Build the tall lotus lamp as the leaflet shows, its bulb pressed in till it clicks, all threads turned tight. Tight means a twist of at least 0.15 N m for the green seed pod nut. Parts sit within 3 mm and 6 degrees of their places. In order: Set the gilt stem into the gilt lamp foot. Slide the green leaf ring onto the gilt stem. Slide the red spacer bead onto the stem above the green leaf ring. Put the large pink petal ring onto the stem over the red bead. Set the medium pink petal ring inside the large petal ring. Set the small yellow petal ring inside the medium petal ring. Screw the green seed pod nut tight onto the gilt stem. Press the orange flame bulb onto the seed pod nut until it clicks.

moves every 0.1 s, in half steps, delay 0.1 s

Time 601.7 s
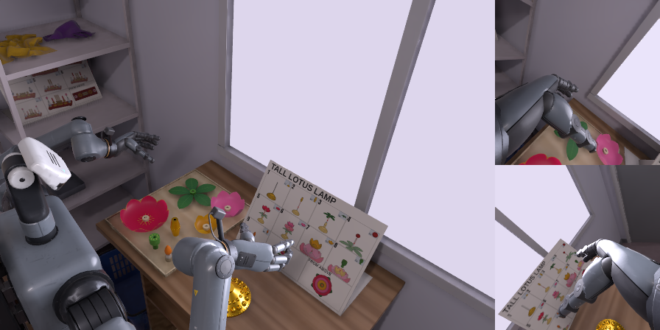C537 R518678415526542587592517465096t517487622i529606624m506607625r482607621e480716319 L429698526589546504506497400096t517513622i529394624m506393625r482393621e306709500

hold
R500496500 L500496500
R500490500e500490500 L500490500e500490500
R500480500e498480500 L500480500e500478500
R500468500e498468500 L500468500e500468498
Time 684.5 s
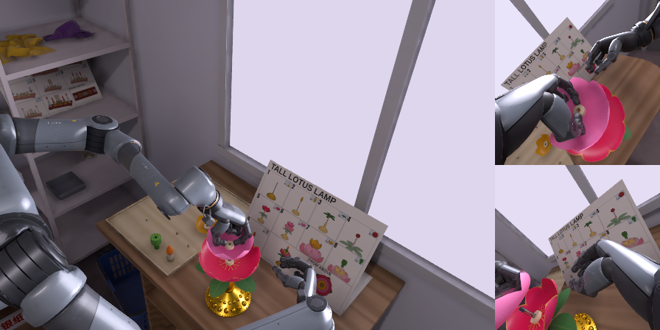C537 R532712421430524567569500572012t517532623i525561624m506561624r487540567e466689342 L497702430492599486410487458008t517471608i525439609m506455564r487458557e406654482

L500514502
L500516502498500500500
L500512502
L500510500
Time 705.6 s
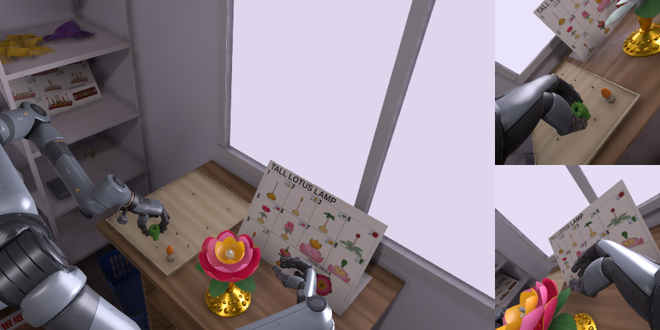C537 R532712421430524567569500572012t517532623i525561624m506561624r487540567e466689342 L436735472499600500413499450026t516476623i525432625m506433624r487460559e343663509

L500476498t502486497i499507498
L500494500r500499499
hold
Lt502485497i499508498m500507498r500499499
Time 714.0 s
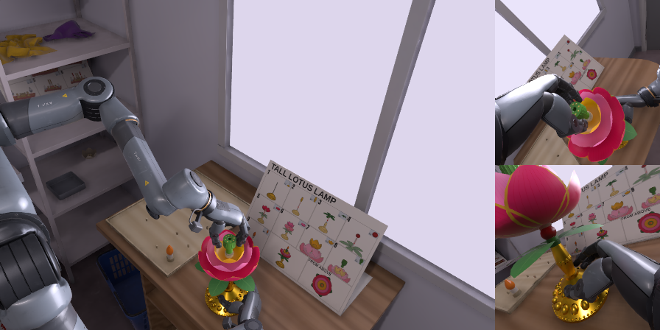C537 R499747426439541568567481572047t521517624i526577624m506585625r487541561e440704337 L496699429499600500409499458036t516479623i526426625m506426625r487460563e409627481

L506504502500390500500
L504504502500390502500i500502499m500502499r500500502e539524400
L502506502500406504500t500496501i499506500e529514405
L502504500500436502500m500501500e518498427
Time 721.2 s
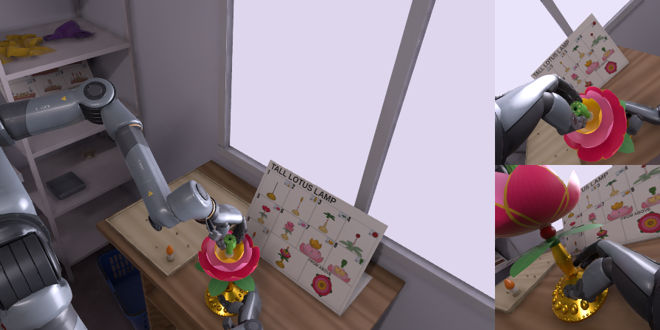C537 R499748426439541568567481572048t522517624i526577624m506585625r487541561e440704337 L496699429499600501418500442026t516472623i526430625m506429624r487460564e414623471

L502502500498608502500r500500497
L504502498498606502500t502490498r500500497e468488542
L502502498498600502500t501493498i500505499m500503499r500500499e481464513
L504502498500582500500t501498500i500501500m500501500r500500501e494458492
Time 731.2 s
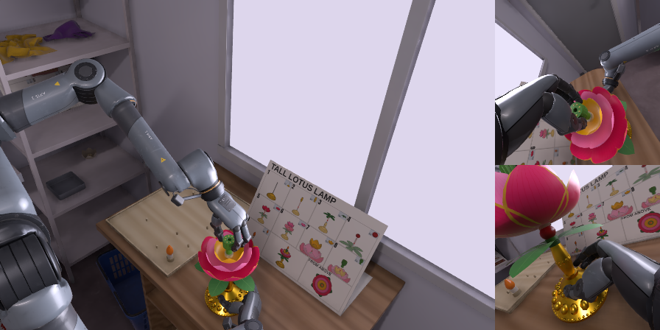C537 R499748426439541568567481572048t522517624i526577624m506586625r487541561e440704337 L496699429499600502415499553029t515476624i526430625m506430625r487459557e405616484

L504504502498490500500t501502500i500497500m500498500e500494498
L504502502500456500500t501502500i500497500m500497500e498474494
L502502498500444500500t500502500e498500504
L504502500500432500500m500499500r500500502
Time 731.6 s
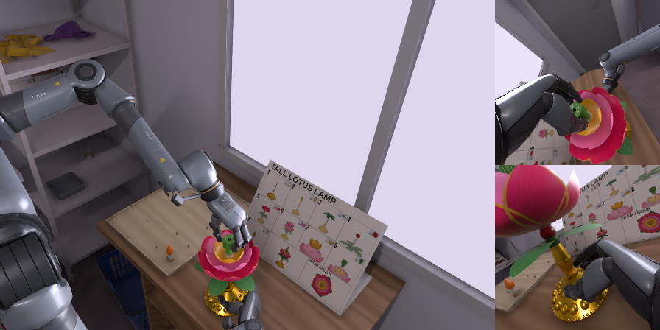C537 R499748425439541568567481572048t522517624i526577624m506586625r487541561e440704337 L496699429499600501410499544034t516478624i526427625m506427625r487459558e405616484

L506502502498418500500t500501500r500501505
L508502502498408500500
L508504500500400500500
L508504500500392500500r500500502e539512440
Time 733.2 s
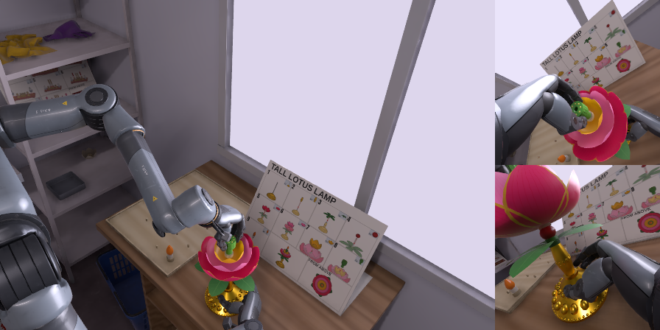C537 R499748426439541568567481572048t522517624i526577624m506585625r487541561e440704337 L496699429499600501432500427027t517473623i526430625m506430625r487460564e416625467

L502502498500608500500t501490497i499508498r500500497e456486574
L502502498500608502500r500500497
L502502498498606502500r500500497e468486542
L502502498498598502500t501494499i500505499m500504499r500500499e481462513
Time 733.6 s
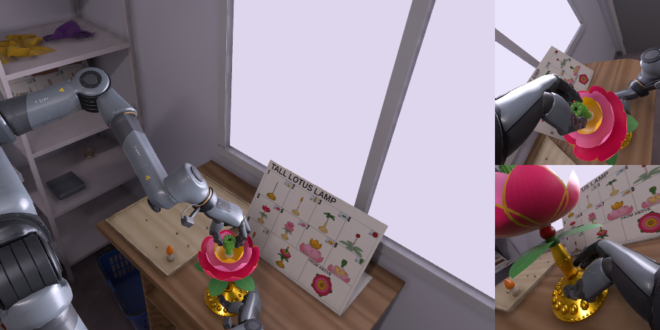C537 R499748426439541568567481572048t522517624i526577624m506585625r487541561e440704337 L496699430499600502400499499026t516473623i526430625m506430625r487460560e407621483

L502502498498582502500t501499500i500501500m500501500r500500501e496460492
L504502498500564500500t500501500i500499500m500499500r500500502
L504502498500558500500t500501500i500498500m500498500
Lt500501500i500497500m500498500
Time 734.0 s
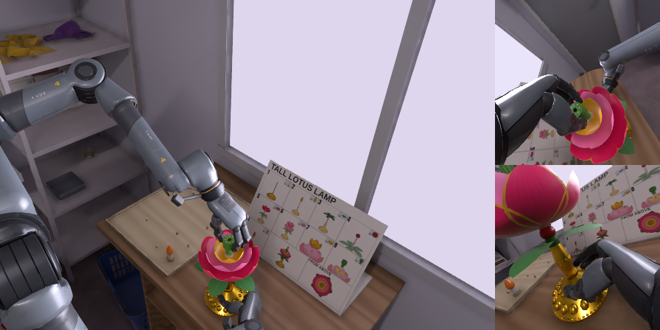C537 R499748426439541568567481572048t522517624i526577624m506586625r487541561e440704337 L496699429500600502416499554029t516475623i526430625m506430625r487460561e405616484

L504502502498486502500t500502500i500497500m500497500e500490496
L504502502500452502500i500499500m500498500e498476494
L504502500500442500500e496502506
L504502500500430500500t501502500r500500502
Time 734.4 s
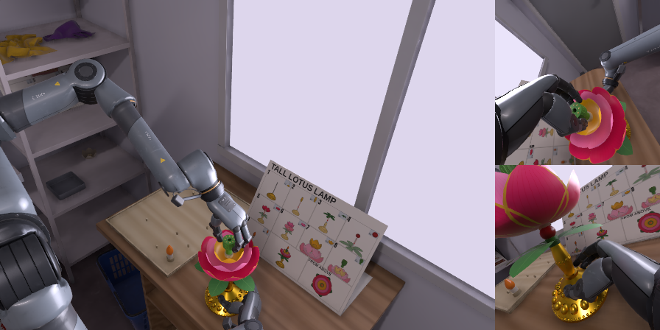C537 R499748425439541568567481572048t522517624i526577624m506586625r487541561e440704337 L496699429499600502409498542034t516477623i526427625m506427625r487460561e405616484

L506504502498416500500r500500504
L508502500498406498500r500500504
L506502498500400498500
L506504500500392500500r500500502e541512436
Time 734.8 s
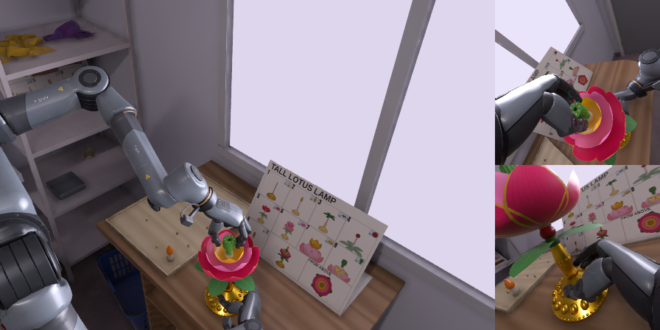C537 R499748426439541568567481572048t522517624i526577624m506586625r487541561e440704337 L496699429499600500402499480035t517479623i526427625m506426625r487460565e407620483

L506504500500392500500
L506504500500392500500e540520416
L504504502500390502500
L502504502500402502500t500496501i500505500m500506500
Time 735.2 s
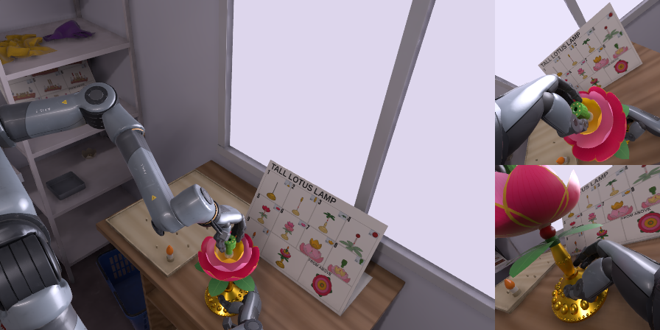C537 R499748426439541568567481572048t522517624i526577624m506586625r487541561e440704337 L497699429500600500447500415035t517479623i526427625m506426625r487460566e416624468

L500506500500430502500
L502504500500464502500t500496500i500502500m500506500
L502504500500506502500t500499499m500502499e500490498
L502504500500548502500t500495498i500504499m500503498r500500499
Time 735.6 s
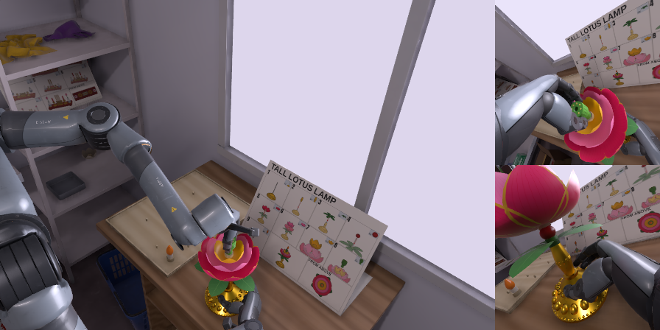C537 R499748426439541568567481572048t522517624i526577624m506585625r487541561e440704337 L497699429500600500486500401029t517475624i526429625m506430625r487460566e420630454

L504502500500584502500t500490498i499507499m500505498r500500497
L504502500500604502500t501489498m500506498e468466588
L502502500500610500500t501489498i499507499m500507498r500500497
L502502498498590500500r500500497
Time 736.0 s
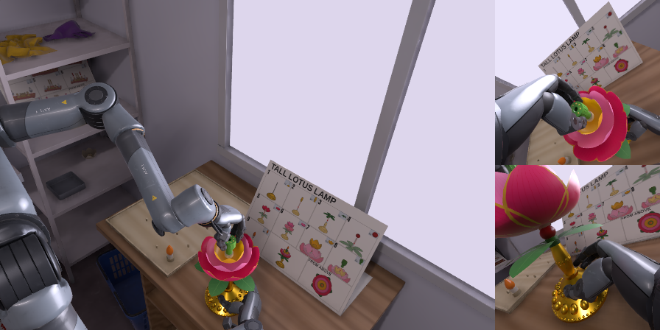C537 R499748426439541568567481572048t522517624i526577624m506586625r487541561e440704337 L496699429499600501429500429026t516473623i526430625m506431625r487460564e416624467

L502502498498546500500r500500497
Li499507498r500500497
L504502498r500500497
hold
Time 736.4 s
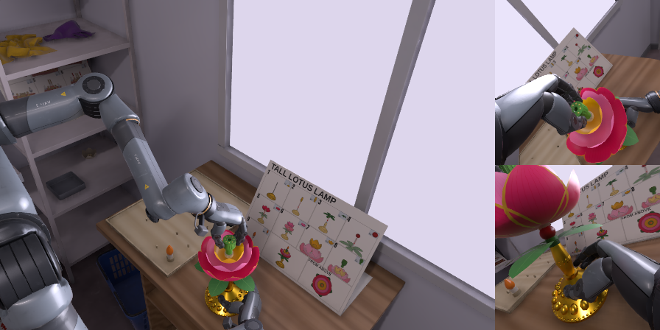C537 R499748426439541568567481572048t522517624i526577624m506585625r487541561e440704337 L496699429500600501411500454026t516473623i526430625m506431625r487460560e411622477

L504502498500518502500e494492508
L504502498500556502500t503490498r500499499
L502504498500588502500e470494545
L502504500500600502500e470488539
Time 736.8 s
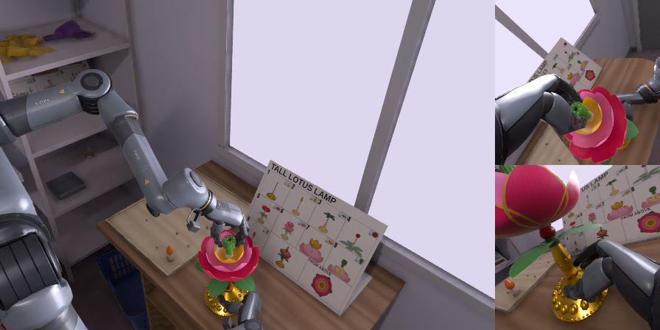C537 R499748426439541568567481572048t522517624i526577624m506585625r487541561e440704337 L496699429499600501402499481026t516473623i526430625m506431625r487460558e409621480

L500504498498598502500t501494498i500504499m500504498e484460509
L502504498498580502500t500499500i500501500m500501500
L504502498500564500500t499501500i500499500m500499500
L504502498500558500500t500502500m500499500e499536512
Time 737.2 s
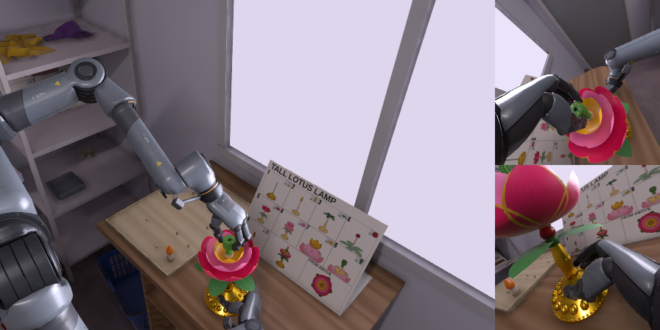C537 R499748426439541568567481572048t522517624i526577624m506585625r487541561e440704337 L496699430499600502411498545028t516474623i526430625m506430625r487459558e405615484

L504504500498528502500t500502500i500498500m500498500e497548518
L504504504498482502500t500502500i500497500m500497500e493514512
L504502502500448502500i500498500e496488502
L504502498500434500500
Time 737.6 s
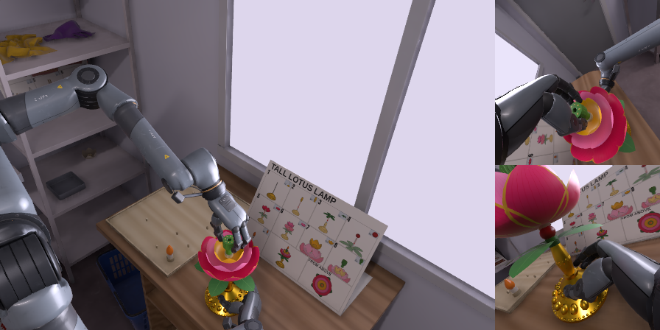C537 R499748426439541568567481572048t522517624i526577624m506585625r487541561e440704337 L496699429499600501414499551033t516477623i526427625m506427625r487459558e405621486

L504504498500422500500t501502500r500501503
L506504500498410500500r500501506
L508502500498400498500e528514465
L508502500500396498500r500500504e537506446
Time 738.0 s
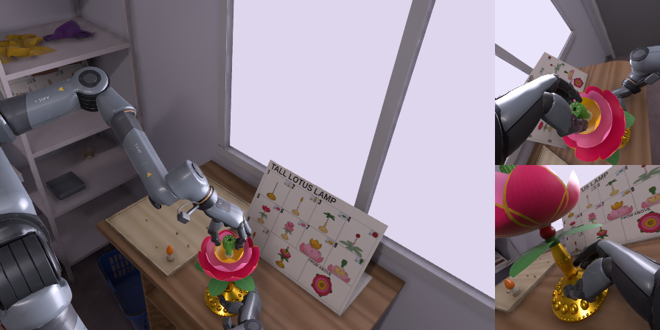C537 R499748426439541568567481572048t522517624i526577624m506586625r487541561e440704337 L496700429498600500400498492035t516479623i526427625m506426625r487460562e406622485

L506502500500392500500r500500503e541510432
L506502500500390502500m500501500
L504504502500392502500r500500502e543526410
L502506502500394502500t500499500i500502500m500502500
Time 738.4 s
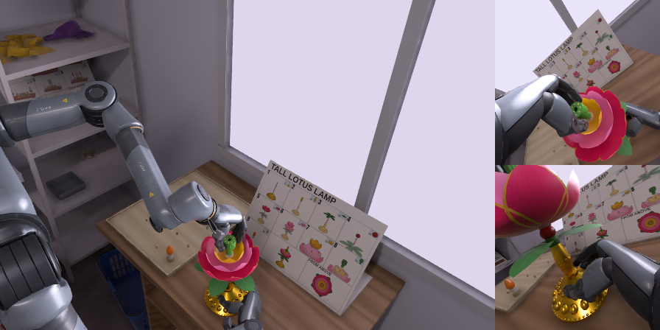C537 R499748426439541568567481572048t522517624i526577624m506586625r487541561e440704337 L496699429499600499437499423036t517479623i526427625m506427625r487460566e414625471

L502504502500412502500t500495500i500505500m500506500
L502504500500440502500
L502504500500482502500t500496500i500500499m500506500
L502504500500522502500t500501500i500502499m500502499e497486514
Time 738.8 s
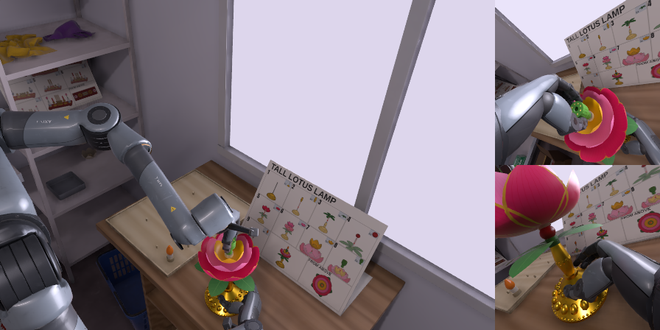C537 R499748426439541568567481572048t522517624i526577624m506585625r487541561e440704337 L497699429500600500487500401029t517475623i526429625m506430625r487460566e420631455

L502504500500562500500t500497499i500505499m500504498
L504502500500592500500t501492498i499507499m500505498r500500497
L504502500500606502500t501491498m500506498e466468588
L504502498500608502500t501490498i499506499m500506498r500500497
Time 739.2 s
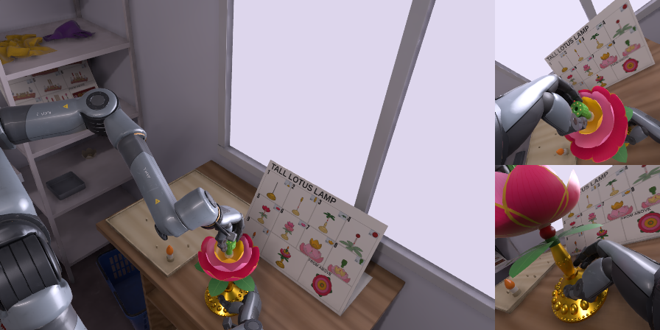C537 R499748426439541568567481572048t522517624i526577624m506585625r487541561e440705337 L496699430499600501440500420027t517474623i526430624m506431625r487460565e417626465

L502502498500608502500t501489498i499507499m500506498r500500497e456478578
L502502498498608502500m500507498r500500497
L502502498498608502500r500500497e461488554
L502504498498606502500t502491498m500506498e475478529
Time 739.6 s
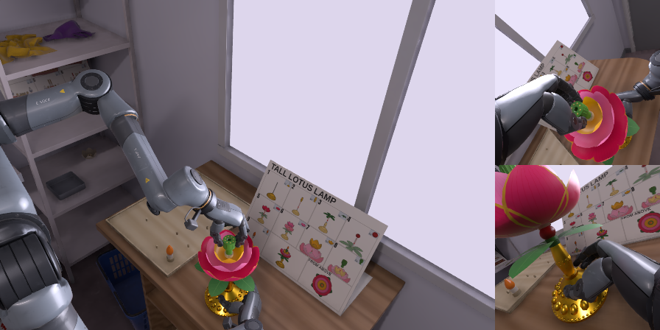C537 R499748426439541568567481572048t522516624i526577624m506585625r487541561e440704337 L496699430498600502401499488026t516474623i526430625m506432625r487460561e408622482

L502502496498590502500t501496499i500503499m500503499r500499500e488458501
L502502496498570500500t500501500i500499500m500499500r500500502
L502502498498560500500t500501500
L502502498500550502500t501501500i500498500m500498500
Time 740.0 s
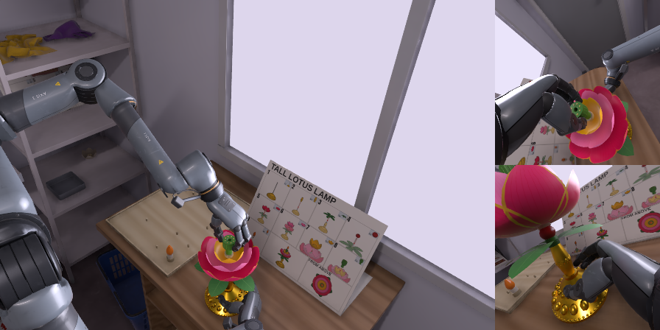C537 R499748426439541568567481572048t522516624i526577624m506585625r487541561e440704337 L496699430500600502413499549029t515475623i526430625m506430625r487460561e405616484

L504502500500508502500t501502500i500497500m500498500
L504502500500466502500t500502500i500497500m500497500e498492500
L504502500500444502500t500502500i500499500m500498500e496506508
L504504500498432500500
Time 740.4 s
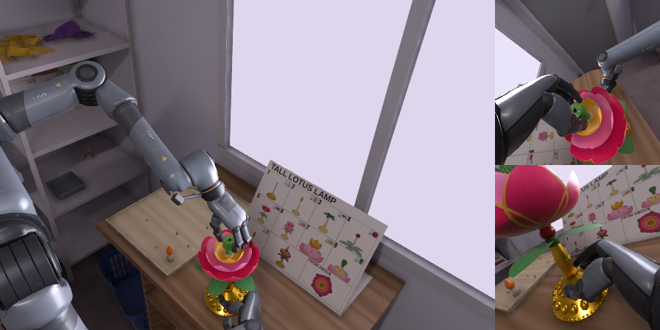C537 R499748425439541568567481572048t522517624i526577624m506586625r487541561e440704337 L496699429499600502412498547034t516477623i526427625m506427625r487460562e405618485

L506502502498420498500r500500502
L506504500498408498500t501501500r500500503
L508502498500398500500e532514458
L508502500500394500500e541508438
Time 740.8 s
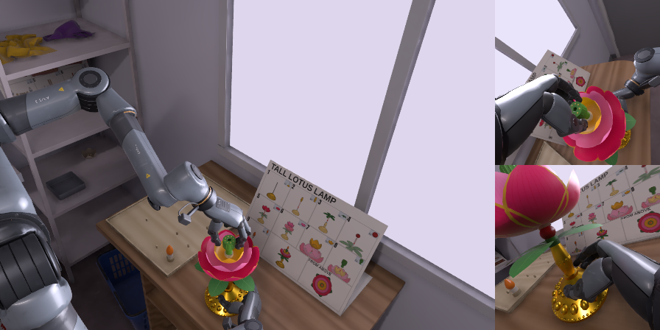C537 R499748425439541568567481572048t522517624i526577624m506586625r487541561e440704337 L496699429499600500401499486035t516478623i526427625m506427625r487460564e406622484

L506502500500392500500r500500501e544512426
L504502502500390500500r500500501
L504504502500390502500r500500501e541524406
L504506502500396502500t500497500i500503500m500504499r500500501
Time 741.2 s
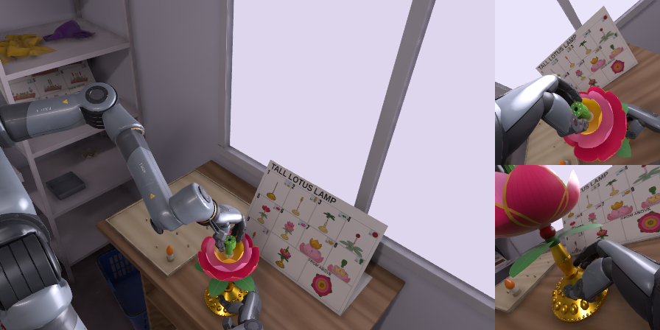C537 R499748425439541568567481572048t522517624i526577624m506586625r487541561e440704337 L496699429500600500442499419035t517479623i526427625m506427625r487460566e415625470

L502504500500422502500t500496500i500505500m500506499
L500504500500454502500t500496500i500505500
L502504502500494502500t500496500i500500499m500499500
L502504500500534502500t500497500i500499500m500499500
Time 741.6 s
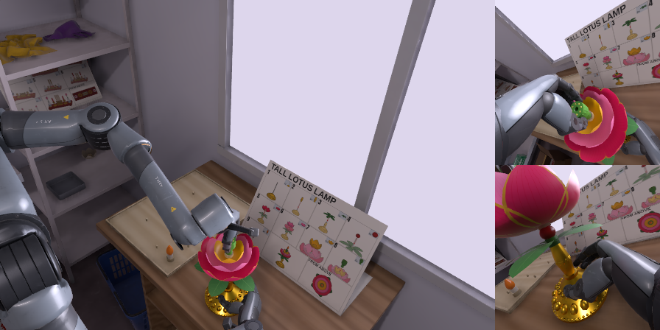C537 R499748426439541568567481572048t522517624i526577624m506585625r487541561e440704337 L497699429500600500486500401029t517475623i526430625m506430625r487460566e420630455

L502502500500572500500t500498500i500503500m500502500e481470567
L504502500500600500500t500495499i499507500m500506499r500499498
L504502502500610502500t501490497i499510498m500508497r500500497e461468590
L502502500500600502500m500507498
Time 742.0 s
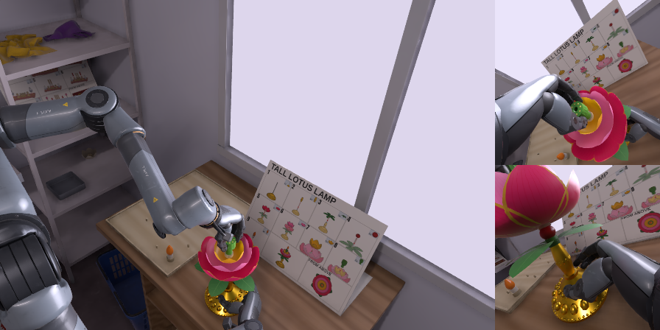C537 R499748426439541568567481572048t522517624i526577624m506585625r487541561e440704337 L496699429499600501434500425027t517474623i526430625m506431625r487460565e416626467

L502502498500560500500t501488497i499509498m500508498r500500497
Lm500507498r500500497
hold
Lr500500497
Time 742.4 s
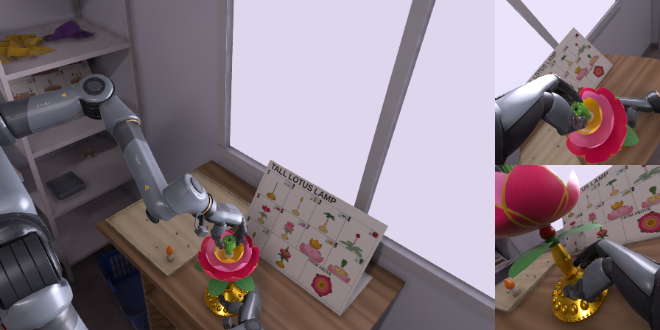C537 R499748426439541568567481572048t522516624i526577624m506585625r487541561e440704337 L496699429499600501411500454026t517473623i526431625m506431625r487460562e411623477

L502502498498508502500
L502502500498544502500e483494527
L502504500500582502500r500499498
L502504500500600502500e470490541
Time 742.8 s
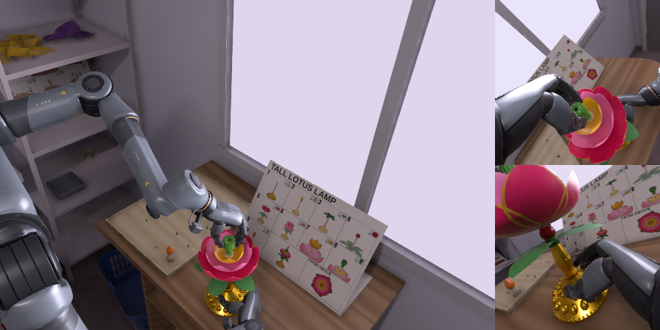C537 R499748426439541568567481572048t522516624i526577624m506585625r487541561e440704337 L496699429499600501403499476026t516473623i526431625m506431625r487460559e409623480

L500504498498600502500t501491498i500506498m500506498e481468517
L502504498498586502500t500497500i500502500m500502500r500501501e492456496
L504504500500568502500t500501500i500499500m500499500
L504504500500560502500t501501500
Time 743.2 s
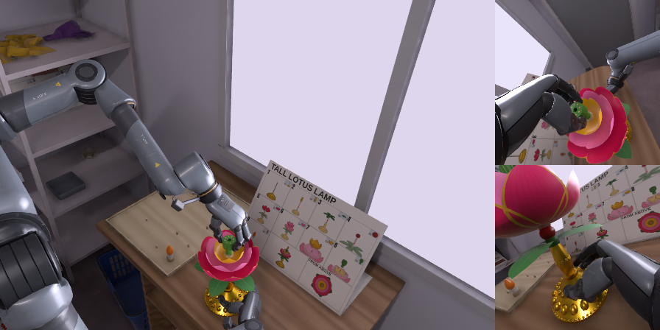C537 R499748426439541568567481572048t522516624i526577624m506585625r487541561e440704337 L496699430500600502410499543027t515474623i526431625m506431625r487459558e405617485

L504504500498538502500t501502500i500498500m500498500
L504502502498494500500t501502500i500497500m500498500e498502504
L504502502500456500500t500502500i500496500m500497500e496494504
L504502500500442502500e498508506
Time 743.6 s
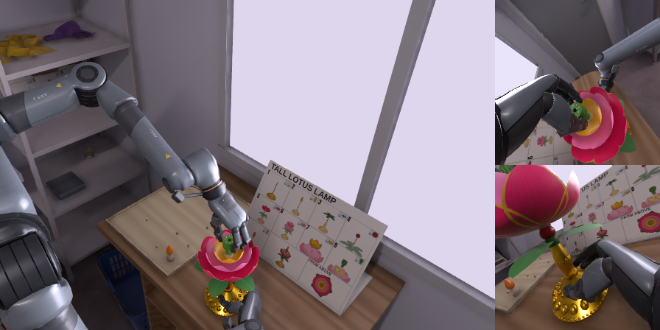C537 R499748426439541568567481572048t522517624i526577624m506585625r487541561e440704337 L496700429499600501415499553032t516477623i526428625m506428625r487460559e405619485

L504504500500430500500r500500501
L506502500500416500500t500501500r500500503
L506502500498404498500r500500505
L508502500498398498500i500501500e534512454
